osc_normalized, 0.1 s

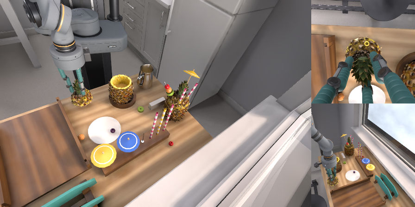R 357 -80 102, -1 0 -100, -87 50 0, 40. Base. Camera 899 -20 638, -55 34 -77, 36 92 15

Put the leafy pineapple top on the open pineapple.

[0.000, 0.000, 0.000, 0.000, 0.000, 0.000, 0.43, 0.000, 0.000, 0.000]
